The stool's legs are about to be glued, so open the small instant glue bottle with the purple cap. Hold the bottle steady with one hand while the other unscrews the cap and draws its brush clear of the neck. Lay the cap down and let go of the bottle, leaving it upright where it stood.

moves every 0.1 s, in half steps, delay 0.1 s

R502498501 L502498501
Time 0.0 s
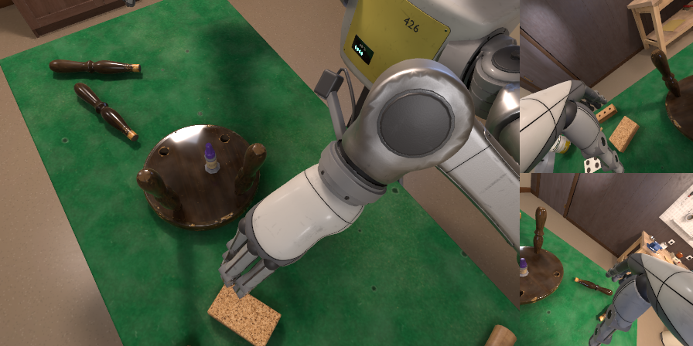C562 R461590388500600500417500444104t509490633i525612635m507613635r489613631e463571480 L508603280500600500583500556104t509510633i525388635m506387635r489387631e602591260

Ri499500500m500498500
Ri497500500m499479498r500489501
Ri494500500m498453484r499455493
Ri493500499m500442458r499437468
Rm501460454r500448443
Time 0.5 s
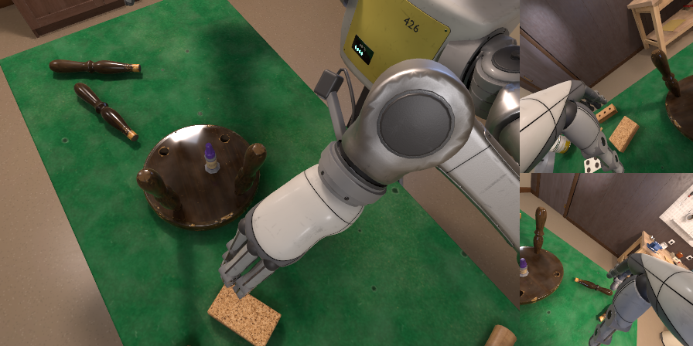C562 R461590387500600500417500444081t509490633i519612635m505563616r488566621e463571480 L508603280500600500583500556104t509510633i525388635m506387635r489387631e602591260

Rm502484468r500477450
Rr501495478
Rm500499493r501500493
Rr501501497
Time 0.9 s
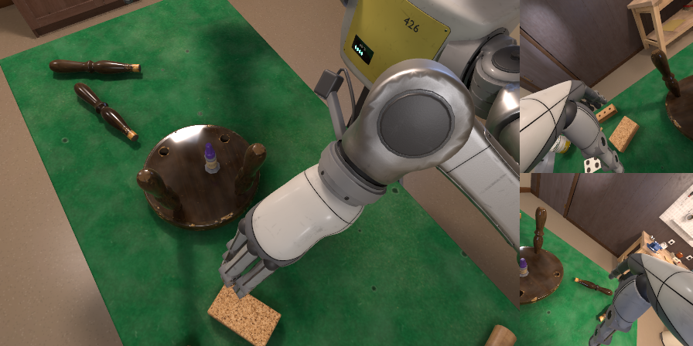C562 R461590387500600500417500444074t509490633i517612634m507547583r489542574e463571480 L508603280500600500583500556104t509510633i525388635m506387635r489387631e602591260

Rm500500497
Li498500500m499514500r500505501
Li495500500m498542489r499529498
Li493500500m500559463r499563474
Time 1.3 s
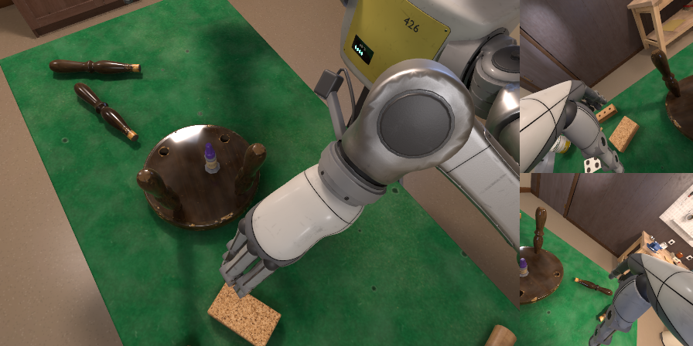C562 R461590387500600500417500444074t509490633i517612634m507547580r489544571e463571480 L508603280500600500583500556097t509510633i523388635m505407634r488398632e602591260

Li494500500m501546449r501560447
Lm502521460r505532448
Lr502507471
Lm500501494r500502491
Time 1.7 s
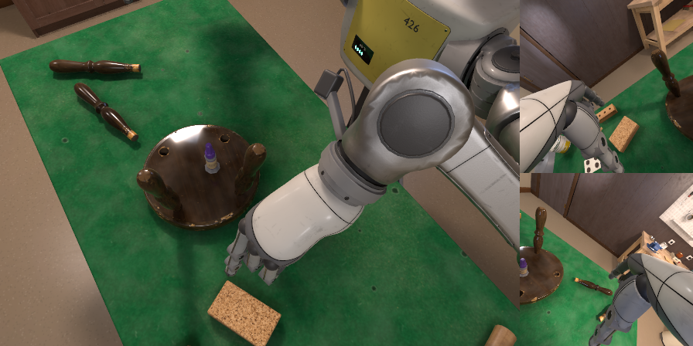C562 R461590387500600500417500444074t509490633i517612634m507547580r489544571e463571480 L508603280500600500583500556073t509510633i517388634m506453582r489456576e602591260

Lm500500498r500500495
R504502500498500499500t501504501i500492502 L500496504t501496500i500507501
R508510493493502496500t501507501i499489502 L496486513t501493501i499510501
R510520485485506495500t502510500i500487501 L490472526500498500500t502490501i500511501
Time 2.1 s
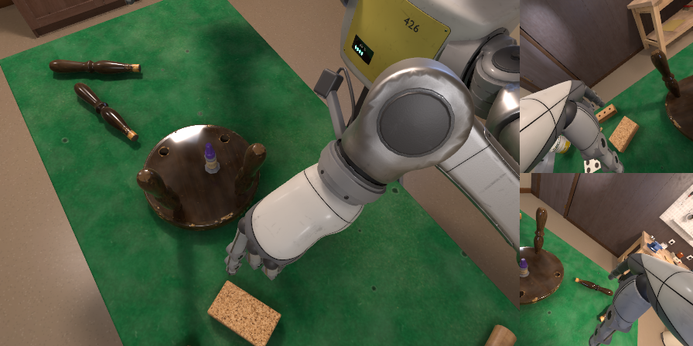C562 R462591387501600498417500445066t509494634i516605636m507547580r489544571e463572481 L507602281500600500583500556066t509506634i516395635m506453580r489456572e601591260

R514532476478508491500t502510500i500489500 L481460540500496500500t502490500i500510500
R519542469472510489500t502510500i500490496 L474454549500494500500t502490500i500510497e449456518
R522548464470512488500t502510497i500490493 L466454561t502490496i500511493e448442524
R523550462467512486500t502510493i500490490 L462458573500496500500t502490493i500510490e449430531
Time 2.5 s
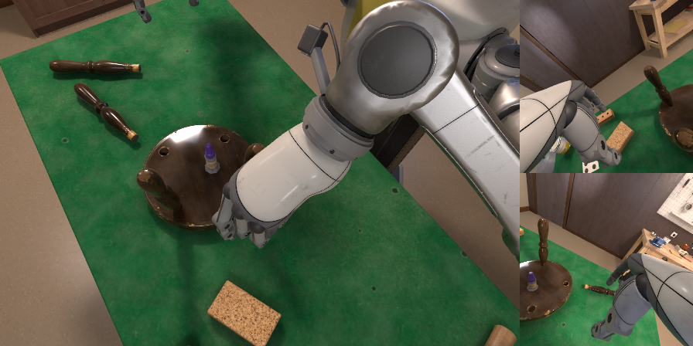C562 R465599379507598480413497451045t512507633i516589632m507547580r489544571e462577482 L502594291500600500581499559045t512493633i516410632m506453580r489456572e592582264

R524550460465512485500t503510490i500496495 L460470578499494502500t502490490i500509491e443438535
R526552461465512485500t502507493i500497495 L458480582499494502500t502491492i500504495e444442537
R526552459467512486500t501503495i500497497 L459490580500494500500t501497496i500504499e437458538
R525554459467512486500t501502498 L459498580500494500500t500499498i500503500e440458542
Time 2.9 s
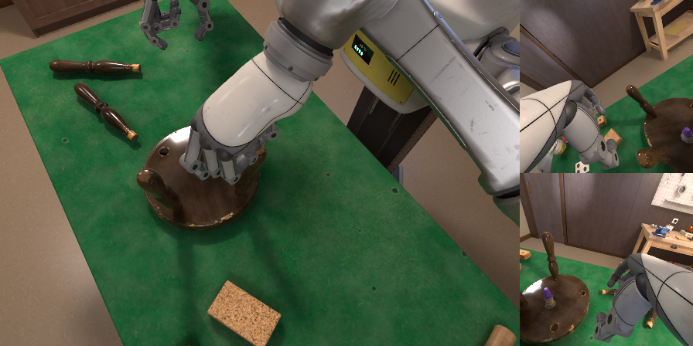C562 R470610370514589457409495460031t514518624i517583624m507547580r489544571e460585483 L493589307501600500578500562029t514481623i516418624m506453580r489456572e580570272

R525554457466512488500 L459512580t500500499e441464543
R525554457466512488500t500500502i500499500 L462524577499496502500t500498500e441480538
R524552456467512486500t500504502i501494499m500500498r500500499 L470546566501494503500t500496500i500501500e445506527
R522554455467512486500t500501499i500501500m500500499r500499500 L477564551501494503500t500498500i500503499
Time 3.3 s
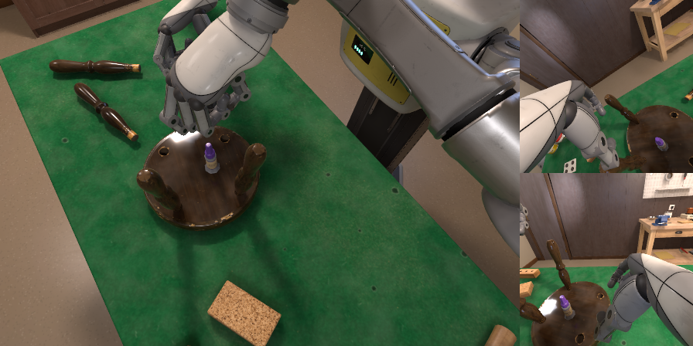C562 R474620360517575436405495469028t514519624i517580623m507547580r489544571e456594479 L485595323500600500576500565027t515480622i517421624m506453580r489456572e568565279

R520554454467514486500t500503499i500498500r500499500 L485576535502494501500t500491499i501510497m500500498r500500497
R520552454466514488500t500499499i499503501m500500501r500500501 L493578523t500499500i500499500m501500500r500501500
R517548457468512489500t500499499 L497572516500496500500t500499500i499497501m500500501r500500501
R515544460474510490500 L498564513500496500500t500502500
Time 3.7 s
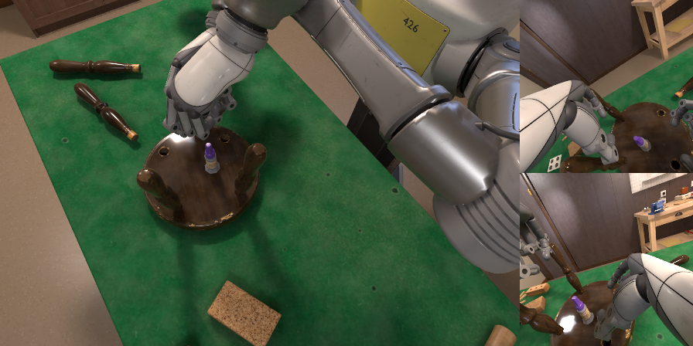C562 R478631350517556419402498479028t515520623i517581624m507547580r489543572e453610471 L482611329500600500574500568022t515476622i517423623m507453580r490457571e562572280

R512538466479508492500i500501500 L498552513
R511534468487506496500 L500542509500498500500
R509528473 L501532507
R506520478 L502524505500498500500
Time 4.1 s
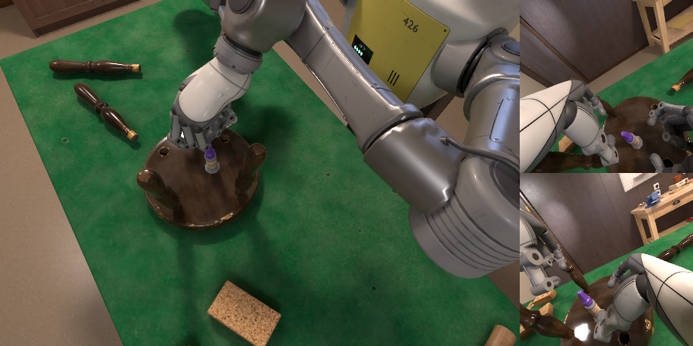C562 R479637344516547413402500482029t515520622i516581624m507547580r489543572e453621466 L481619330501600500572500569023t515477622i517422623m506453580r489456572e559576280

R503510488
hold
R504498500
hold
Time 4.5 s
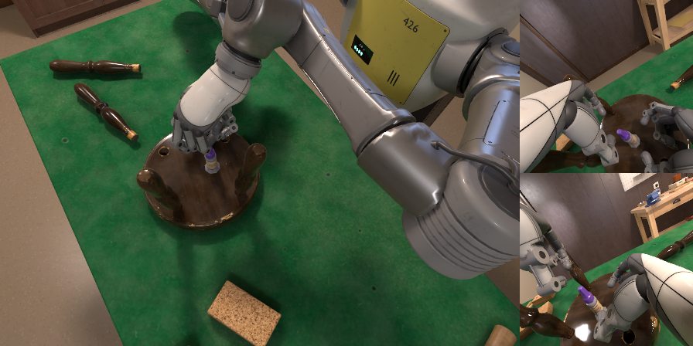C562 R479639341515547413402500483029t515520622i516582624m507547580r489543572e453624463 L481622331501600500572500569023t515477622i517422623m506453580r489456572e558578281

hold
hold
L504498500
R504496500
hold
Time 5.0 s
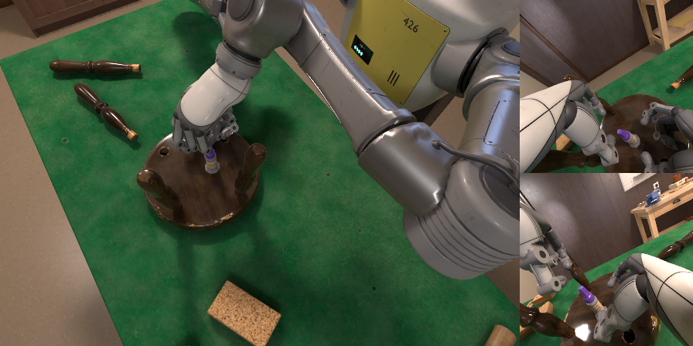C562 R480639341515547413402500483029t515520622i516582624m507547580r489543572e453624462 L482622331501600500572500569023t515477622i517422623m506453580r489456572e558578280

hold
Ri500499500 L502500501
R503502495 L503508504t500498500i500502500
R505508489t500505500i501494499m500500499r500500498 L504520506t500494499i501506498m500500498r500500498
R509514482t500501500i500499500m500500501r500500499 L505536509t500498500i500502500m500500499r500500499
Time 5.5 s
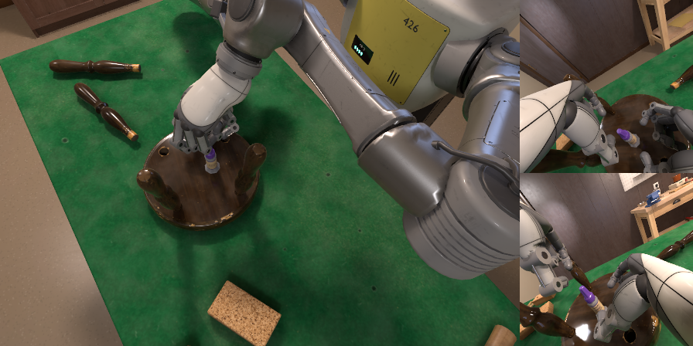C562 R480639341515547413402500483028t515520622i517581624m507547580r489543572e453625461 L482623331501600500572500569022t515476622i517423623m506453580r489456572e558579280

R509516478t500502500i500497499m501500500 L505546509i500499500m500500501e493522496
R508514475i500502500m500500501r500500501 L504546506m500500501r500500501
R507514477 L503542504t500501500
R507512481 L502538501t500501500
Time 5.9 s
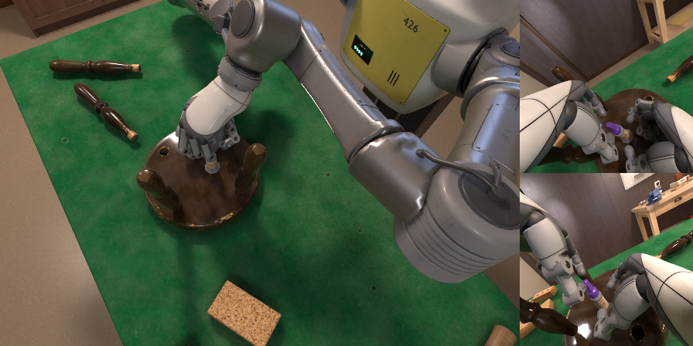C562 R481643336515547413402500482024t515522622i517578623m507547580r489543571e453629456 L482632333501600500572500569020t516474622i517423623m506453580r489456571e556584280

R505508485t500499500 L503532499
R506504487 L503524499
R504502491 L504516502
L504508502
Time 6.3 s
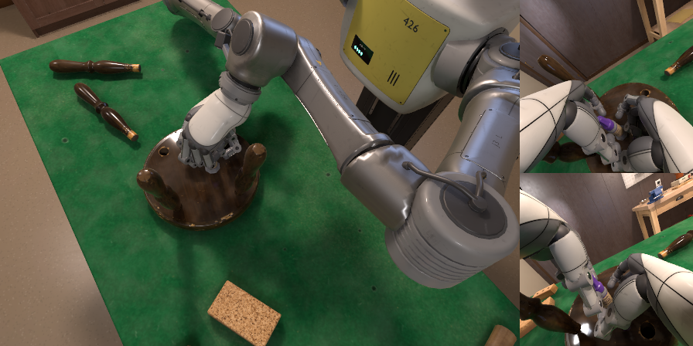C562 R482645333515547413402500483025t515522622i517580623m507547581r489543571e454630453 L482639333501600500572500569021t515475622i517423623m506453580r489456571e555587280

R503500499
hold
hold
L503496499505500507500t500498500i500501500
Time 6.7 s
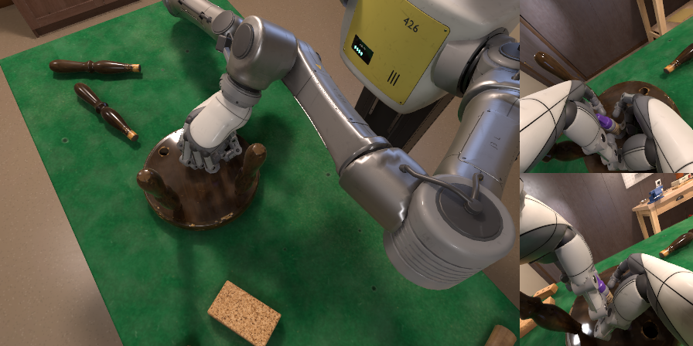C562 R482645332515547413402500483026t515521622i517580623m507547581r489543571e454631452 L482639333501600500572500569021t515475622i517423623m506453580r489456571e555588279

Rt500501500i500499500 L503496499512500512500t500499500i500500501
Rt501505500i500496500 L503496499515500514500t500496499i500503499m500500499r500500499
L503498499514500513500t500499500i500501500m501500500r500501500
Rt501504500i501496500 L503498499i500501500
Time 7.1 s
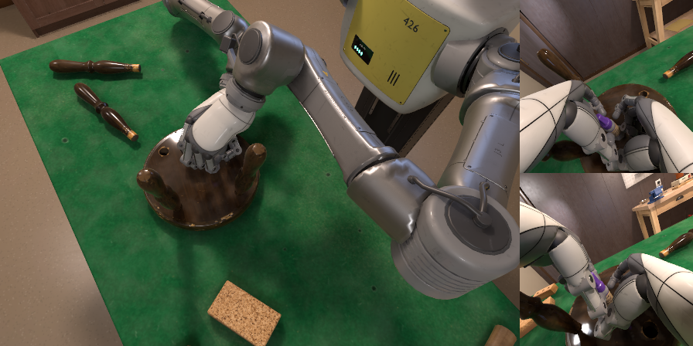C562 R482645332515547413402500483024t515523622i517578623m507547581r489543571e454631452 L482639333494600507572500569019t516474622i517424623m506453580r489456571e559590277

Rt501504500i501496500 L502498501503500504500t500497500i500503500m500500499r500500499
Rt501504500i501496500 Lt500501500i500499500m499500500r500499500
Rt501504500i500496500 Lt500497500i500503500
Rt501504500i500496500 Lt500501500i500500501m500500501r500500501
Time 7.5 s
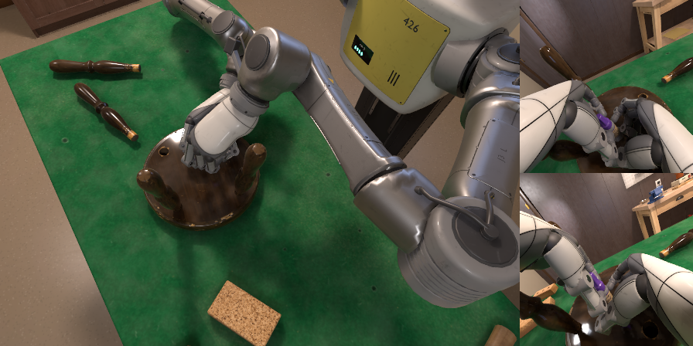C562 R482645332515547413402500483014t516529622i518572623m507547581r489543571e454631452 L482639333490599510572500569017t516472622i517426623m507453579r489456571e560592275

Rt501504500i500496500
Rt500504500i500496500
Rt500504500i500496500
Rt500501500i500499500 Lt500499500i500503499
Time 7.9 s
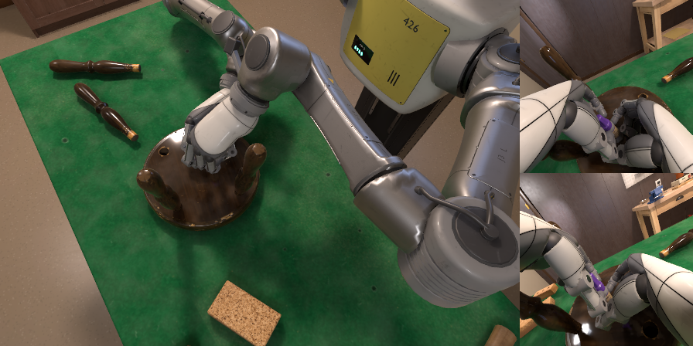C562 R482645332515547413402500483009t517533622i518569623m507547581r489543571e454631452 L482639333490599510572500569016t516472622i517426624m507453580r489456571e560592275

Rt500503499i501497498m500500498r500500499 L504500500t501496501i501506500
Rt500506498i501494497m500500496r500500497
Rt500506498 Lt501496500i501505500
Rt500506498m500500497r500500497 L504498502t501495500i500506500
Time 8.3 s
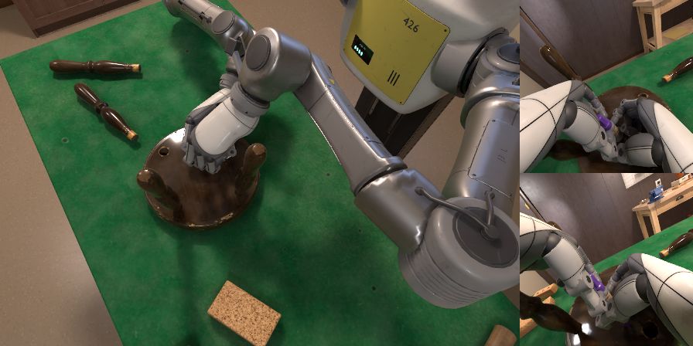C562 R482645332515547413402500483007t517534622i518568623m507547578r489544569e454631452 L482639333490599510572500569010t516469623i518431624m507453580r489456571e561592275

Rt500506498i501494498m500500497r500500497 Lt501495500
Rt500506498m500500497r500500497 Lt501495500i500501500
Rt500506498m500500497r500500497 Lt500498499i501503498
Rt500506498m500500497r500501497 Lt500496498i501507497m500500498r500500498
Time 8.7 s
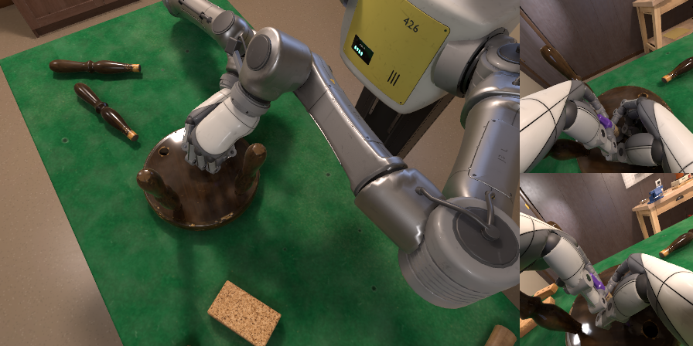C562 R482645332515547413402500483007t517534622i518567623m507547574r489544566e454631452 L482639333490599510572500569005t517465623i518433625m507453580r489456571e561592275

Lt500495498i501508497m500500496r500500497
Rt500506499m500500497r500501497 Lt500493498i501508497r500500497
Lt500493498m500500497r500500497
Rt500506498m500501497r500501498 Lt500493498m500500497r500500497
